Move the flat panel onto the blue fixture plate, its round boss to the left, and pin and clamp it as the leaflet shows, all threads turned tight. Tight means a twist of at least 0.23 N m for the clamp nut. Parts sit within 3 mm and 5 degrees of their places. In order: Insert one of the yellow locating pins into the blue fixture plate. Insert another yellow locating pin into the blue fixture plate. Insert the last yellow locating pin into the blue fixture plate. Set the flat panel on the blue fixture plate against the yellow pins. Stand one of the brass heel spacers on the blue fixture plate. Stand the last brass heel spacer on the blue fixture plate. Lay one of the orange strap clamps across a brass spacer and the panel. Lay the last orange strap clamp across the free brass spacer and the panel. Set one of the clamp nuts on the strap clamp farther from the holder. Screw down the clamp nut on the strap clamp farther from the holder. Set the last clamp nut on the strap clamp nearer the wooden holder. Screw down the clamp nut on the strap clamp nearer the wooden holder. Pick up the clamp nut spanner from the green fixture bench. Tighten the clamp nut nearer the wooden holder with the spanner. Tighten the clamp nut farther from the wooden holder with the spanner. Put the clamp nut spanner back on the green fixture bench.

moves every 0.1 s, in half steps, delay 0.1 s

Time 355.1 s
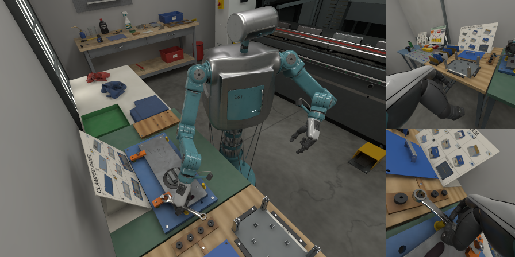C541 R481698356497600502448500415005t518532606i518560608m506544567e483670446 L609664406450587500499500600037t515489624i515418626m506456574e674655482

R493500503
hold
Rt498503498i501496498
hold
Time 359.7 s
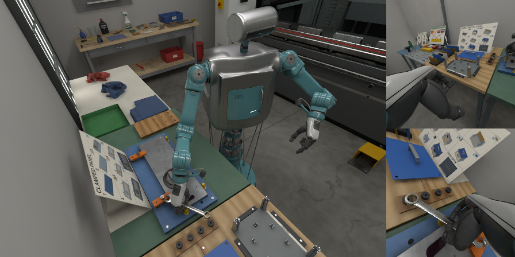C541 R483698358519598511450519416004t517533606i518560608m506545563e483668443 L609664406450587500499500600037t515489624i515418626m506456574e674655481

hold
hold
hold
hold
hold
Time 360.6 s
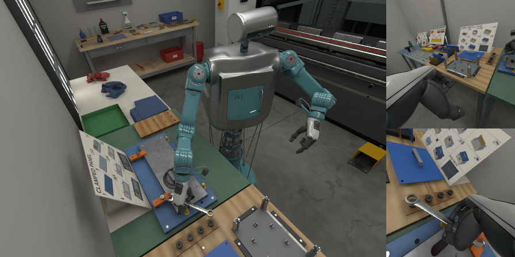C541 R486693358520597512450520416004t517533606i518560608m506545563e484667441 L609664406450587500499500600037t515489624i515418626m506456574e674655482

R474476559501522505500
R458490587499532509500
R449500602500538512500
R448500604500540512500
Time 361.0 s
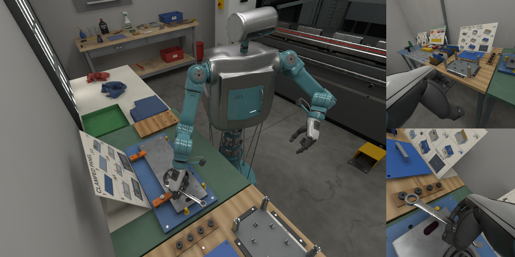C541 R480689372517598508435517426004t517533606i518560608m506545563e482671448 L609664406450587500499500600037t515489624i515418626m506456574e674655482

R448502604501540510500e478524576
R448502604501540510500
R446500603500540512500
R448502604500540512500
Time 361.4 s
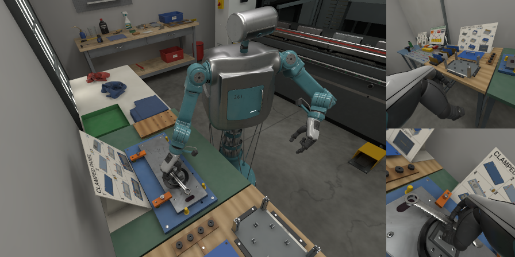C541 R468689393511599503416511447004t517533606i518560608m506545563e478677464 L609664406450587500499500600037t515489624i515418626m506456574e674655482

R448502604502540513500e518518571
R445502600503540511500e538520562
R440502585501540510500e529514550
R432502571500540512500
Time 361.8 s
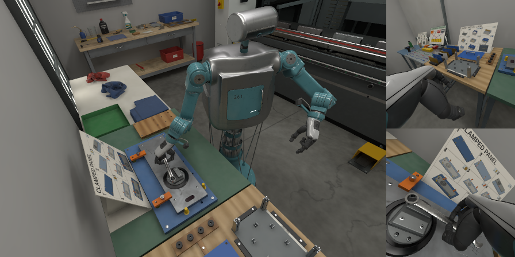C541 R455689416503600500403503477004t517533606i518560608m506545563e482681482 L609664406450587500499500600037t515489624i515418626m506456574e674655482

R425502567502540513500
R427504568502538513500
R449516563501528510500
R475530553501518505500
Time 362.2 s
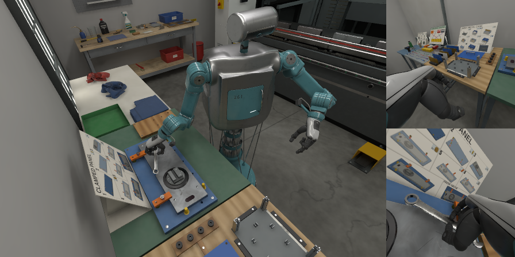C541 R442690428496600500400496500004t517533606i518560608m506545563e482681488 L609664406450587500499500600037t515489624i515418626m506456574e674655482

R499542541501510503500
R515548534
R520542526e527498549
R516532521
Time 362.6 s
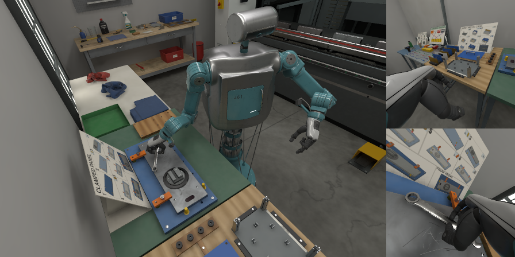C541 R442699436494600501400494506004t517533606i518560608m506545563e488681498 L609664406450587500499500600037t515489624i515418626m506456574e674655482

R510522515
R507516511
R506510506
hold
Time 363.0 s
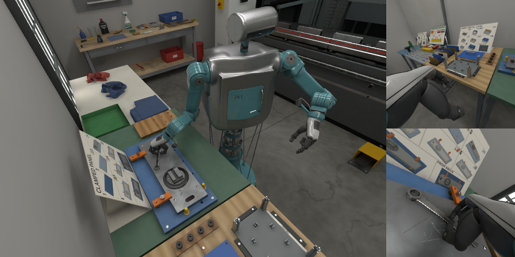C541 R444703439494600500400494506004t517534604i518562609m506545563e491681504 L609664406450587500499500600037t515489624i515418626m506456574e674655482

hold
Rt500502499i501494498
Rt500501500i500498500
Rt500499500i500501500
Rt500498500i500501500
Rt500498500i500502500
Rt500497500i500502500
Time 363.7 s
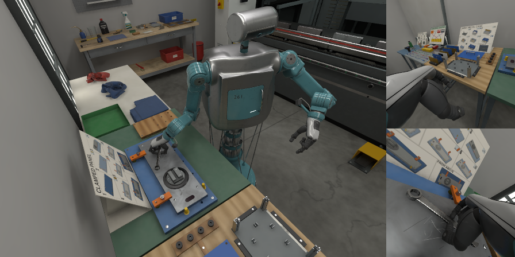C541 R444703439494600500400494506006t517533604i518563608m506545563e491681504 L609664406450587500499500600037t515489624i515418626m506456574e674655482

Rt500494501i499506500m500499502
Rt499490502i498513500m500499506
Rt499490503i497514500m500498507
Rt500491503i498511500m500499507
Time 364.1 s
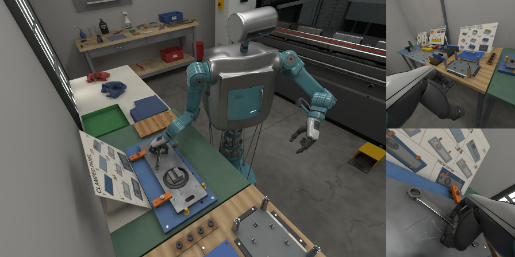C541 R444703439494600500400494506014t516527605i518569608m506544565e491681504 L609664406450587500499500600037t515489624i515418626m506456574e674655482

R500504500t500493502i499503500m500500506
Rt500493501i500498500
R502504501t501494501i501496500
R503494499t501494501
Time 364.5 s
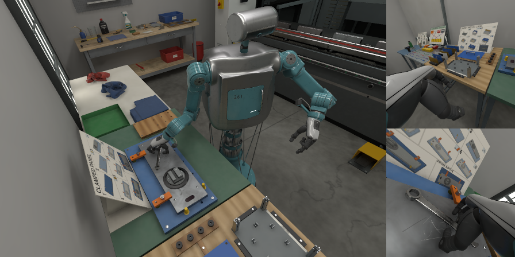C541 R444703439494600500400494507024t516521606i516578608m506543573e491681504 L609664406450587500499500600037t515489624i515418626m506456574e674655482

R503482499i500498500
R500468493500496500500t501499500
R502460489500494500500t500502500i500497500m500500501
R508464486500490500500t500509500i500495500
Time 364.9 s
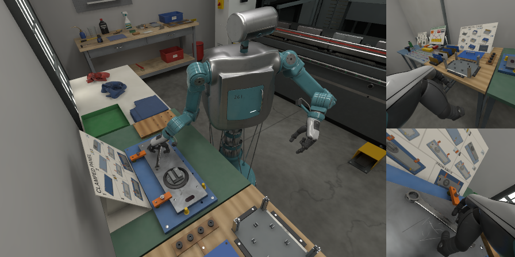C541 R444699439495600501400495505028t517516607i516574608m506543574e490681503 L609664406450587500499500600037t515489624i515418626m506456574e674655482

R514476485500486500500t500505500i501495500
R511488490500490500500t500504499i500496500
Ri500497500
Rt500501500
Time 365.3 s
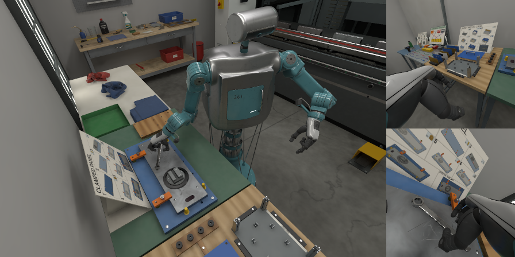C541 R446694436494600500400494498019t517522607i517569608m506543575e488681500 L609664406450587500499500600037t515489624i515418626m506456574e674655482

Rt500503500
Rt500501500i500498500
Rt501503499i501496498m500500498
Rt501500500i500500499m500500499
Rt500501500i500502500m500501500
Rm500500501
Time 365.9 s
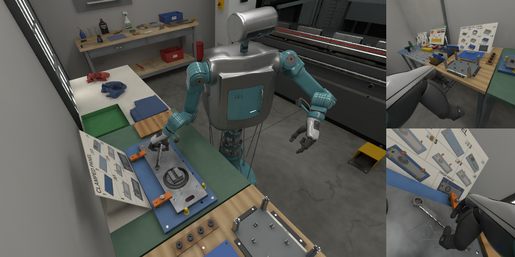C541 R446694436494600500400494498014t517525606i518566607m506543573e488681500 L609664406450587500499500600037t515489624i515418626m506456574e674655482

R497504501
R491510499
R487520499
R487530499500502500500e500498512
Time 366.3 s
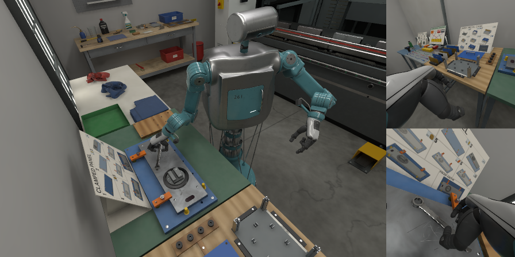C541 R445696436494600500400494498015t517526606i517568607m506543574e488681501 L609664406450587500499500600037t515489624i515418626m506456574e674655482

R491534499
R497532498
R500526500
R502520501
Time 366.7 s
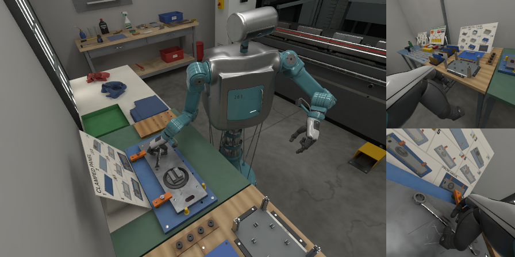C541 R443702436495600500400495499015t517526606i517568607m506543574e488681502 L609664406450587500499500600037t515489624i515418626m506456574e674655482

R500512500
hold
hold
Rt501504502i500496501
hold
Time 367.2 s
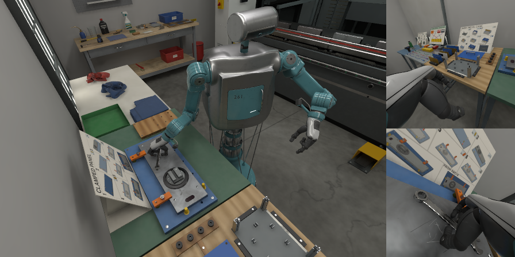C541 R444703436495600500400495499014t517527605i517568607m506543574e489681503 L609664406450587500499500600037t515489624i515418626m506456574e674655482

Ri500495500
Ri501495500
Rt501502501i501495500
Ri501495500
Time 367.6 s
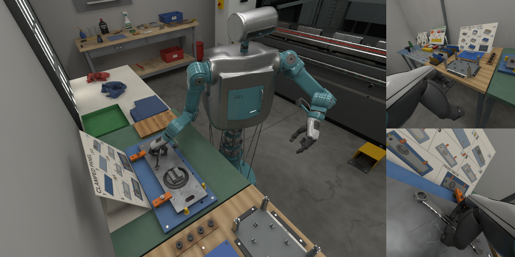C541 R444703436495600500400495499006t517531606i518561608m506543574e489681503 L609664406450587500499500600037t515489624i515418626m506456574e674655482

Rt501498501i500499500
Rt500501500i500498499m500500499
Rt501504498i501496497m500500497
Rt501506498i501494497
Rt501504499m500500497
Rt501505499i501493498m500500497
Rt500504499m500500497
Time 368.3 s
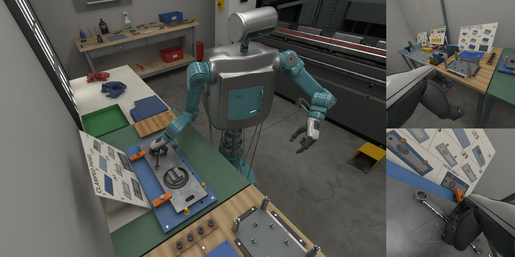C541 R444703436494600500400494499004t518533605i519560607m506543571e489681503 L609664406450587500499500600037t515489624i515418626m506456574e674655482

Rm500500497
hold
Rm500500497
R499504502
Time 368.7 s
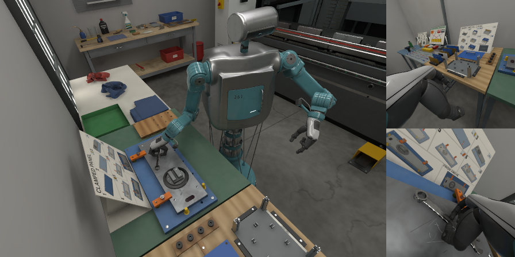C541 R444703436494600500400494499004t518533605i519560608m506543567e489681503 L609664406450587500499500600037t515489624i515418626m506456574e674655482

R499496502m500500497
R499488502
R498480499
R500476500t500502498i500495497m500501499
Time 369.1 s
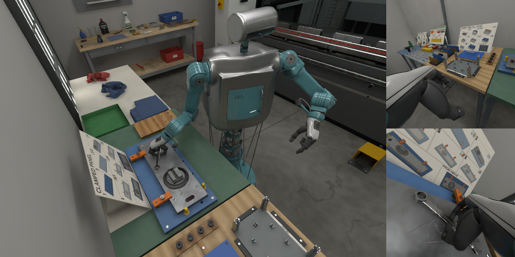C541 R444702436495600500400495499004t518533606i519560608m506543564e489681503 L609664406450587500499500600037t515489624i515418626m506456574e674655482

R500474500t500501499i500496498m500501501
R500476500m500500503
R501480498
R500486500
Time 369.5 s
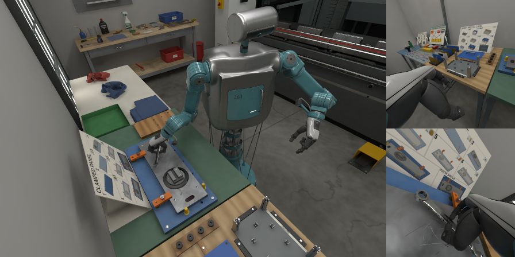C541 R444697436495600500400495499004t518533606i518560608m506544566e488681501 L609664406450587500499500600037t515489624i515418626m506456574e674655481

Rm500500502
hold
hold
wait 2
R495486488
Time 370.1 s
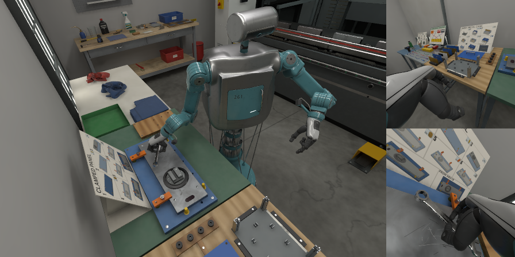C541 R443696436494600500400494499004t518533606i518560608m506544568e487681500 L609664406450587500499500600037t515489624i515418626m506456574e674655482

R495474474500496500500e475500469
R518476450500484500500e477500461
R548486431501470498500e486502457
R561492413501464498500e491504445
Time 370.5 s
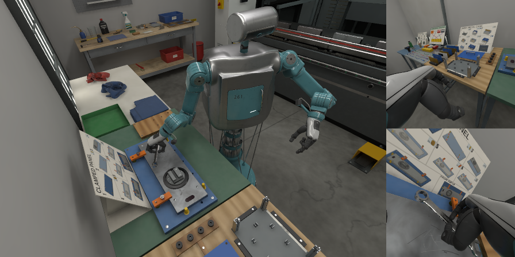C541 R444692431494600500400494494004t518533606i518560608m506544568e484681495 L609664406450587500499500600037t515489624i515418626m506456574e674655482

R562494404501462498500e492502435
R559494398502462497500e494498429
R557492397500460496500e496494428
R557492397499460497500e499492427
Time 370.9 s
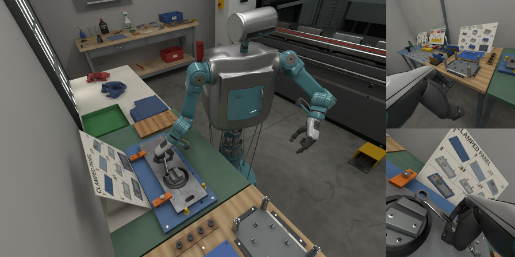C541 R458691408496600500407496464004t518533606i518560608m506544568e482681478 L609664406450587500499500600037t515489624i515418626m506456574e674655482

R557494397499460497500e502490427
R556494394499462497500e505486426
R556492394499462497500
R557494397500460496500
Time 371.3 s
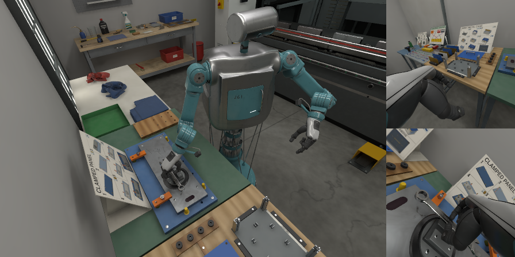C541 R469690389497600500418498443004t518533606i518560608m506544568e482679466 L609664406450587500499500600037t515489624i515418626m506456574e674655481

R556496398500460496500
R551504407499464497500
R546516415498468499500
R537530429498472499500
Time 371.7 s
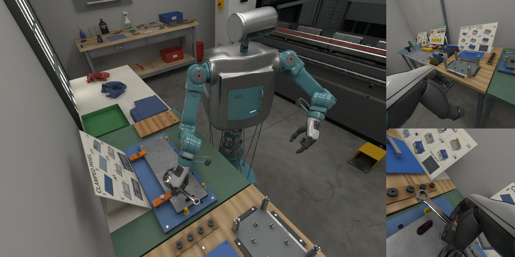C541 R480689368499600501437500423004t518533606i518560608m506544568e485674451 L609664406450587500499500600037t515489624i515418626m506456574e674655481

R530536441498476499500t499501498
R521530457498482499500
R514520473498488499500
R507512488
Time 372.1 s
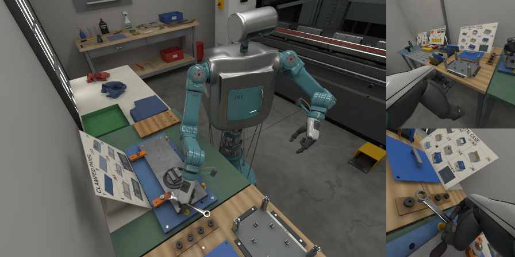C541 R486696355498600501452500412005t517532606i518560608m506544568e487670444 L609664406450587500499500600037t515489624i515418626m506456574e674655481

hold
hold
hold
hold
R497502498500506500500
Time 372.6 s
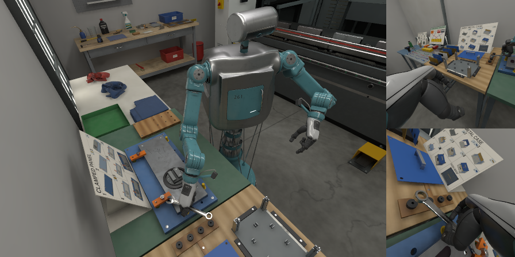C541 R487697354499600501453500412005t517532606i518560608m506544568e487671444 L609664406450587500499500600037t515489624i515418626m506456574e674655482

R492504498500512500500
R490506497500514500500
R489506498501514503500
R488504500
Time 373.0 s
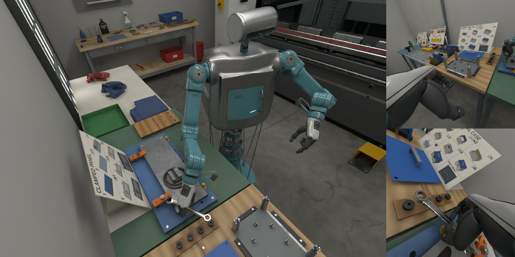C541 R485698354499600501446500416005t517532606i518560608m506544568e489670444 L609664406450587500499500600037t515489624i515418626m506456574e674655482

R486500503
R485500505
R486500503
R489498503
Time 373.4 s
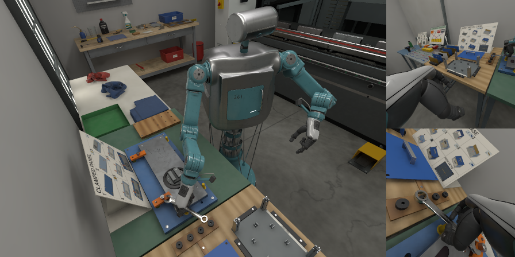C541 R483699354498600501444500417005t517532606i518560608m506544568e488670444 L609664406450587500499500600037t515489624i515418626m506456574e674655482

R491498504
R491498504
R489500503
R488500505
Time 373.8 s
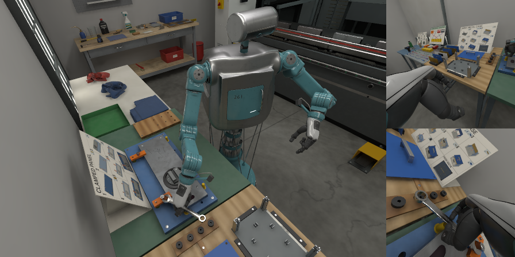C541 R481698355498600501445500417005t518532606i518560608m506544568e487670445 L609664406450587500499500600037t515489624i515418626m506456574e674655482

R488500505
hold
hold
hold
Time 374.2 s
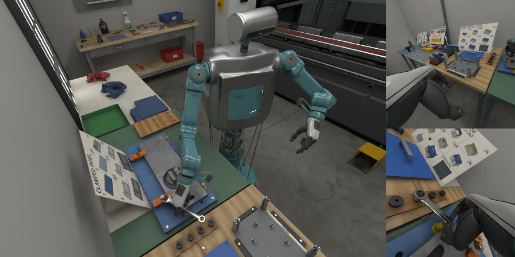C541 R480698355498600501445500417005t519532606i518560608m506544568e486671445 L609664406450587500499500600037t515489624i515418626m506456574e674655482

R502500501
R510500499
R519498495
R526494492501498498500
R526492492
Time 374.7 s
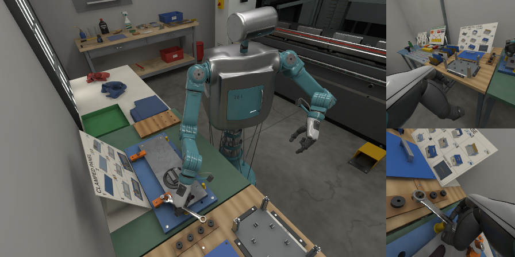C541 R482698355498600501444500417005t518532606i518560608m506544568e487670444 L609664406450587500499500600037t515489624i515418626m506456574e674655481

R520490493t499503498i501495497m500500499
R512494495
Rt499504498i501494497m500501498
hold
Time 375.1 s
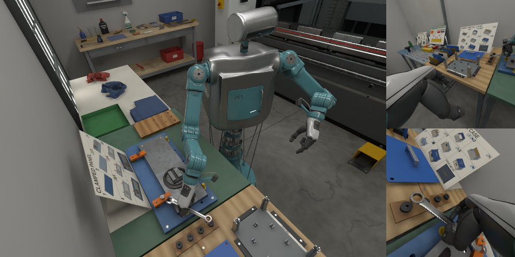C541 R486697353498600501445500416004t517532606i518560608m506544567e490670442 L609664406450587500499500600037t515489624i515418626m506456574e674655481

Rt500505497i501493497m500501498
Rt501507496i502492496m500500498
hold
hold
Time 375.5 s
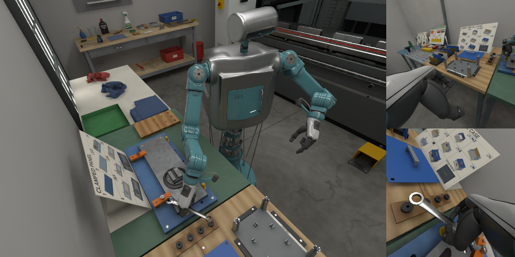C541 R486697353499600501445500416005t516532607i518558607m506545565e490670442 L609664406450587500499500600037t515489624i515418626m506456574e674655482

R499502509498498499500i501493497m500500498
R499504518498498496500
R498504522496496495500
R495504520
